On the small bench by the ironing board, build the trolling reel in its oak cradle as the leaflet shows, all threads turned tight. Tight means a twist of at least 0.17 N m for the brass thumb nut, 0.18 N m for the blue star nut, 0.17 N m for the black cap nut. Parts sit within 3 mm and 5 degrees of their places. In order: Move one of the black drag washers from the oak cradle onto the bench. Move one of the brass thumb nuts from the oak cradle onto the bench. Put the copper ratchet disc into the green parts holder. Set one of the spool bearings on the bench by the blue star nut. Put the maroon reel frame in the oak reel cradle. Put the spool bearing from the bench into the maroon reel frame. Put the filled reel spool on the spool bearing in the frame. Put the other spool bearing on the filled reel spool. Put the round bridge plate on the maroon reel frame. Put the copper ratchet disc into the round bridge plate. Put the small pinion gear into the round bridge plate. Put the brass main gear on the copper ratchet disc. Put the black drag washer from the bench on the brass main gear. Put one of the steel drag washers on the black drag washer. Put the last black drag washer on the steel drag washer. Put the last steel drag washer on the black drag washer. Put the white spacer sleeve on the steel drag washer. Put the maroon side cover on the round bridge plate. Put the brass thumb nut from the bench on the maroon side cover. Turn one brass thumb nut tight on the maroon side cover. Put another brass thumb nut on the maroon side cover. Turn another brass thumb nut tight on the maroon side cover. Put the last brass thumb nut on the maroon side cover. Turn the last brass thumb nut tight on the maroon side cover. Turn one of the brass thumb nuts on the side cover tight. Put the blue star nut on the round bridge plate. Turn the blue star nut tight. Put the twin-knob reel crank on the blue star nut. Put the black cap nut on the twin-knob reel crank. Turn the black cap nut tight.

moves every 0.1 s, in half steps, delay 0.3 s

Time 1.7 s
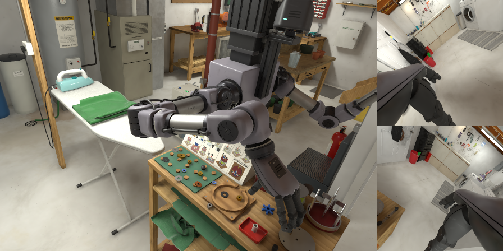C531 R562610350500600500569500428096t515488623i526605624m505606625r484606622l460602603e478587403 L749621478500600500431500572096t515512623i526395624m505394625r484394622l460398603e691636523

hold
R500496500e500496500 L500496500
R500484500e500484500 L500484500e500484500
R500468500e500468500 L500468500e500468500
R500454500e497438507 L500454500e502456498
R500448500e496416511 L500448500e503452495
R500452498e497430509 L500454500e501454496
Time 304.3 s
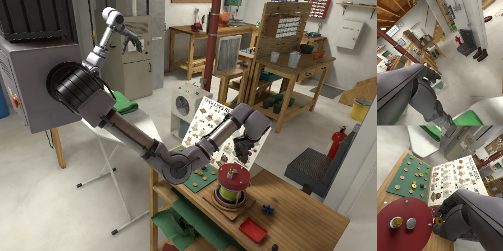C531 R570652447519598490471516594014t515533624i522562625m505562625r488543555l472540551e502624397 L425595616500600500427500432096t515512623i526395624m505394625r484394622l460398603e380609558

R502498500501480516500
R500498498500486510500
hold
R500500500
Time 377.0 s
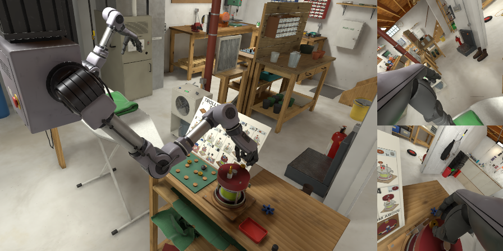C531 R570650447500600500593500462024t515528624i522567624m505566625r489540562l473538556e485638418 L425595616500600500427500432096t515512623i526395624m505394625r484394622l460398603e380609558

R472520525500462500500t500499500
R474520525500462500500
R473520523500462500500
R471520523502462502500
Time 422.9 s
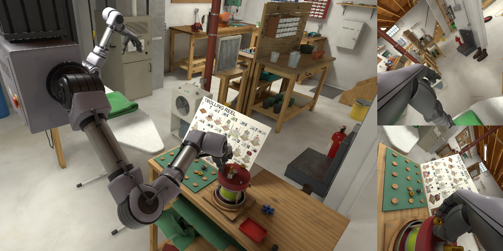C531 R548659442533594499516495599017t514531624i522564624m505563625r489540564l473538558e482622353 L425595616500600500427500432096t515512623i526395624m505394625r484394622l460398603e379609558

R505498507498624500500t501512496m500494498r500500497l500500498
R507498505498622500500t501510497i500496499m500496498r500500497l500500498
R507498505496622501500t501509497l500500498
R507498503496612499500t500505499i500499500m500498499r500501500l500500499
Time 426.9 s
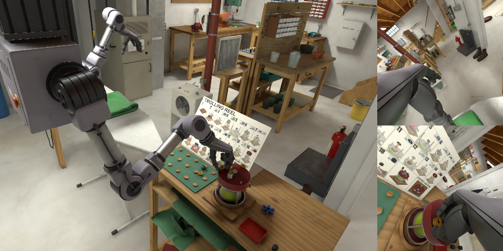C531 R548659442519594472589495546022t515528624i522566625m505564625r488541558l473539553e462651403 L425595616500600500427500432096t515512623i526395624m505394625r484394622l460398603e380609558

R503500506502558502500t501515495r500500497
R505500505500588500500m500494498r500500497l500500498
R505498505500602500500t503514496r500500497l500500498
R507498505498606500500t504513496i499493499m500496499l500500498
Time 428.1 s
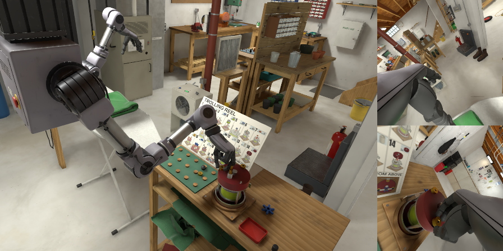C531 R549659442491594468592495460018t512530624i522565624m505562624r489540561l473538556e468646425 L425595616500600500427500432096t515512623i526395624m505394625r484394622l460398603e380610558

R500500500i500499500
R500500500502488500500i500498500
R498500500506464499500
R495500497512438498500
R495502495516416501500
R497502494517404503500
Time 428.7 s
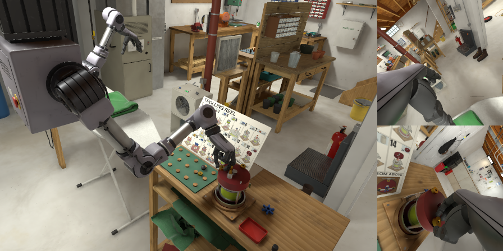C531 R549659442492595468593495463019t513530623i522565624m505563624r489540561l473538556e468646425 L425595616500600500427500432096t515512623i526395624m505394625r484394622l460398603e380609558

R497500494517398505500i500498499
R497498496518398509500t500502500
R497498496516396513500
R499498496513398516500
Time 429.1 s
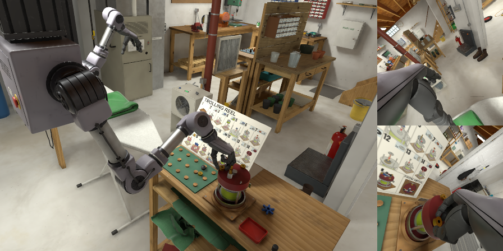C531 R549659442507597477599497516019t514530623i522564625m505563624r489540561l473538556e464651406 L425595616500600500427500432096t515512623i526395624m505394625r484394622l460398603e380609558

R499500496511398518500t499502500
R502500498509408519500
R504498497507424515500m500499500
R502498500504448511500t502510498i500499500m500497500r500500504l500500503
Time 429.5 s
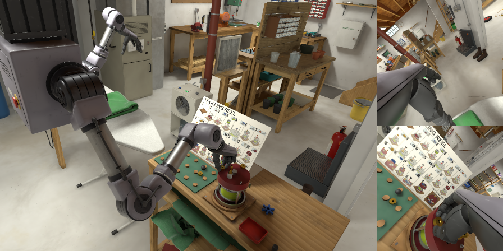C531 R548659442510599493562500578018t514530623i522563624m505563624r489540561l473538556e478636368 L425595616500600500427500432096t515512623i526395624m505394625r484394622l460398603e380609558

R502498500503476506500t504522493i500494499m500492498r500500501l500500501
Rt505530488i499489497m500488495r500501498l500501498
Ri499489496m500487494r500500497l500500498
R500498502500514502500t504529488i499487496m500485494r500500497l500500498
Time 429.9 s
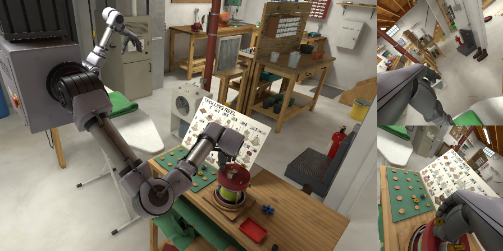C531 R548659442501600499512500599018t513530624i522563624m505563624r489540562l473538556e489623362 L425595616500600500427500432096t515512623i526395624m505394625r484394622l460398603e380609558

R500498502500540502500t503528488m500485494r500501497l500501498
R500500502500560500500m500486494r500501497l500501498
R502500502500568500500t505527488i499489496l500501498
R502498500500554500500t504514495i500495498m500493497l500499500
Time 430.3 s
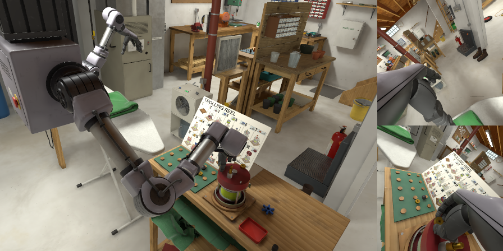C531 R548659442500600500513500599014t514533624i522562624m505563624r489541560l473538555e489622362 L425595616500600500427500432096t515512623i526395624m505394625r484394622l460398603e380609558

R502500500500528498500t502500500i500501500m500499500r500499502l500499501
Rt502500500m500500499
Rt502500500i500502500m500500499
Rt502500500m500501500
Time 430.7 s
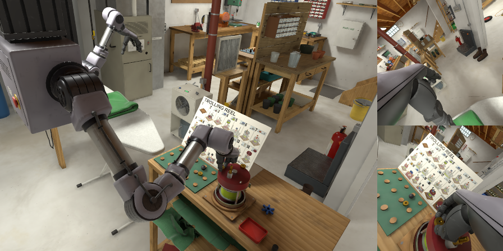C531 R548659442499600501552500586014t511533623i522561624m505563625r488542557l473539553e484626361 L425595616500600500427500432096t515512623i526395624m505394625r484394622l460398603e379609558

Ri500501500
Rt501498500i500502500m500503500
Ri500502500m500502500
Ri500502500m500501500
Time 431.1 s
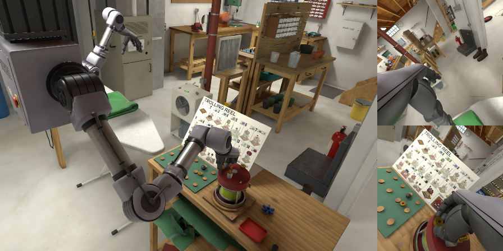C531 R548659442501600500555499584019t513530624i522564624m505565625r489541559l473538554e483628361 L425595616500600500427500432096t515512623i526395624m505394625r484394622l460398603e380609558

Rt500498500r500500501l500500502
Rt501498500r500500504l500500503
Rr500500505l500499504
R500500500500502500500i500500501r500500505
Rt501500500l500500502
hold
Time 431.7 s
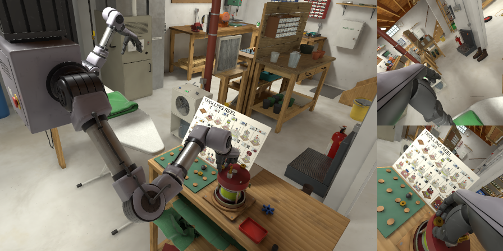C531 R548659442501600500555500584024t513527624i522566624m505567625r489541561l473538556e483628361 L425595616500600500427500432096t515512623i526395624m505394625r484394622l460398603e380609558

R500500500500486500500l500500501
R500500500500462500500
R502498500500436500500
R502500498498414500500
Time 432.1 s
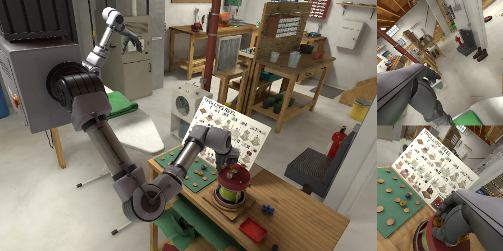C531 R548659442501600500555500583025t515527624i522567625m505567625r489540565l473538559e483628361 L425595616500600500427500432096t515512623i526395624m505394625r484394622l460398603e380609558

R502498500500412502500
R500498502502420502500
R498498502502444502500t500502500i500496500m500497500
R498500500500474500500t500504500i500495500m500496500
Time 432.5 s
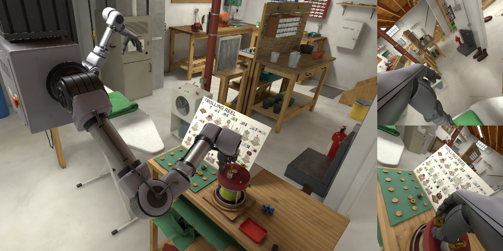C531 R548659442501600499517501598025t515527624i522566625m505567625r489541566l473537559e489623362 L425595616500600500427500432096t515512623i526395624m505394625r484394622l460398603e380609558

Ri499495500m500496500
Rt500503500i500496500m500496500
Rt501503499i500497499m500498499
Rt502516495i499492497m500493497r500500498l500500498
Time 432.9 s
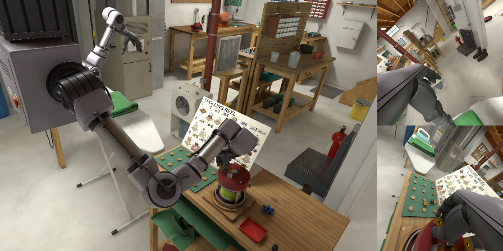C531 R548659442501600501477499597021t515528624i522564625m505564625r489541566l473537559e493624370 L425595616500600500427500432096t515512623i526395624m505394625r484394622l460398603e380609558

Rt503526490i499487495m500489495r500500497
Rt503528489i499486494m500488494l500500497
R500498500500514500500i499485494m500487494r500500497
R500498500500540500500i499485495r500500497l500500498
R500500500500560500500t504526490i499486495m500488495l500500498
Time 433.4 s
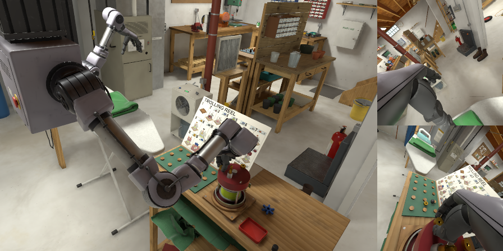C531 R548659442500600500477500597014t515532623i522561625m505561625r489541563l473537558e493624371 L425595616500600500427500432096t515512623i526395624m505394625r484394622l460398603e380609558

R502500500500568500500t505525490i499487495r500500497l500500498
R502498500500554500500t504513496i500494498m500493497r500500499l500500499
R504498499500528500500t502500500i500501500m500499500r500500501l500500501
Rm500499499r500500502
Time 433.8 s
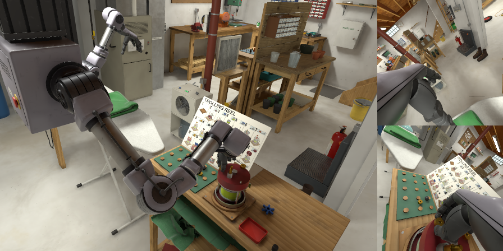C531 R548659442500600500507500600014t511532623i522559625m505562625r489541560l473537555e491623365 L425595616500600500427500432096t515512623i526395624m505394625r484394622l460398603e380609558

R504500499500502498500t501499500i500502500m500500499
Ri500501500m500500499
Rt500499500i500501500m500501500
Rt500498500i500503500m500502500
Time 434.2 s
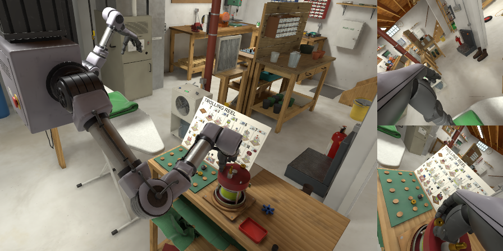C531 R548659442500600500525500597018t513529624i522561625m505563625r489541561l473537555e488623361 L425595616500600500427500432096t515512623i526395624m505394625r484394622l460398603e379609558

hold
Rm500501500
Rt501500500i500502500m500501500r500500502l500500502
Rt501500500i500502500r500500504l500500503
Rl500500503
Rt501500501m500501501r500500503
R500500500500486500500l500500501
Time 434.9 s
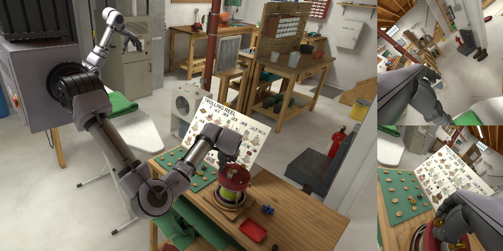C531 R548659442500600500525500597023t513527624i522565625m505565624r489541561l473537556e488623361 L425595616500600500427500432096t515512623i526395624m505394625r484394622l460398603e380609558

R500500500500464500500
R502498500500446500500
R502498498500438500500
R500500500500452502500t500505500i500498501m500496500
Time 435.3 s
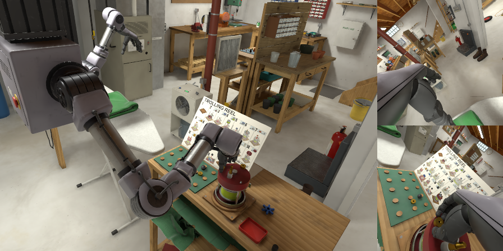C531 R548659442500600500522500598024t514527624i522566625m505567625r489540565l473537559e488623361 L425595616500600500427500432096t515512623i526395624m505394625r484394622l460398603e380609558

R500500500500476502500t500506500i500497501m500495500
R498500500t500506500i500496500m500494500
Rt501503499i500498499m500499499
R500500502500500500500t501509497i500496498m500496498r500500499l500500499
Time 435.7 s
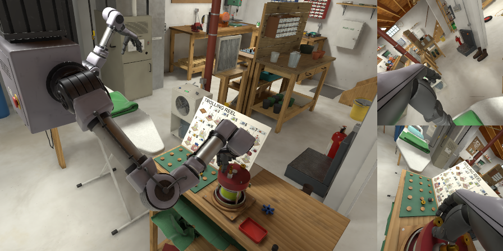C531 R548659442500600500484500599023t515528625i522566625m505566626r489541566l473537559e493623368 L425595616500600500427500432096t515512623i526395624m505394625r484394622l460398603e380609558

Rt502517495i499493498m500493497r500500497l500500497
R500500500500514500500t502522492i499491497m500491496
R500500502500542500500t502522492i499491497m500491496r500500497
R500500502500560500500t502519494i499493498m500492497r500500497l500500498
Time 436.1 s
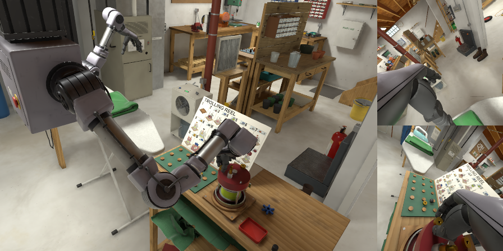C531 R548659442500600500481500598017t515531625i522562625m505563625r489541565l473537559e493623369 L425595616500600500427500432096t515512623i526395624m505394625r484394622l460398603e380609558

R500500502500566500500t504515495i500494498m500493497l500500498
R500498500500554498500t503508498i500497499m500496498r500500499l500500499
R502498500502528498500t502500500i500501500m500499500r500500502l500500501
Rm500499500
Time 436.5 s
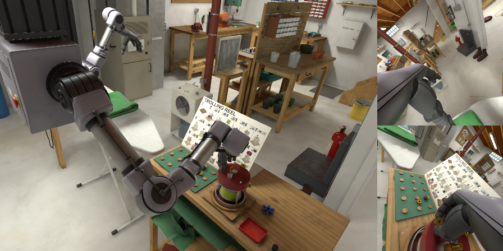C531 R548659442500600500511500599015t511532624i522561625m505563625r489541561l473537556e490623364 L425595616500600500427500432096t515512623i526395624m505394625r484394622l460398603e379609558

Rt501499500m500499500
Ri500501500m500500499
Rt500499500i500501500m500501500
Rt500498500i500503500m500503500
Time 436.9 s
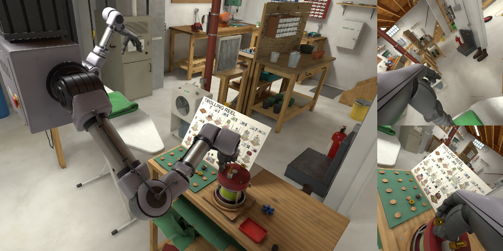C531 R548659442500600501530499596018t513530625i522563625m505564626r489541562l473537556e487623360 L425595616500600500427500432096t515512623i526395624m505394625r484394622l460398603e379609558

Ri500503500
Ri500502500m500501500
Rt501499500r500500502l500500502
Rm500500499l500500503
Rt501499500m500501500r500500503
Rt501499500m500501500
Ri500501501
